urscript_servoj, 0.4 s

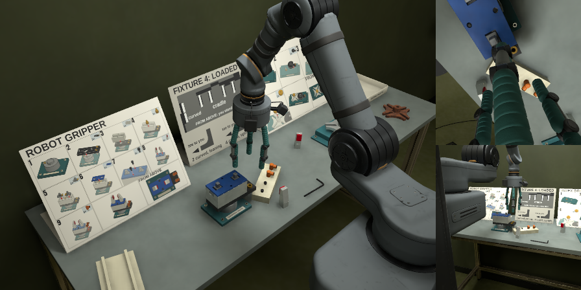R joints 15 -10 33 114 -9 38 -119, 552 -70 151, 1 1 -100, 97 24 1, 71. Torso joints 871. Base. Camera -95 592 884, 61 -52 -59, -65 -76 -1
servoj([0.2681, -0.1807, 0.5674, 1.9978, -0.1603, 0.6628, -2.0845])
rq_move(113)
set_torso([0.871])
set_base([0.000, 0.000, 0.0000])

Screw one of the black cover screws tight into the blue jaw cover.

servoj([0.4117, -0.2032, 0.6972, 2.0065, -0.1185, 0.5035, -2.4328])
rq_move(146)
set_base([0.000, 0.000, 0.0001])
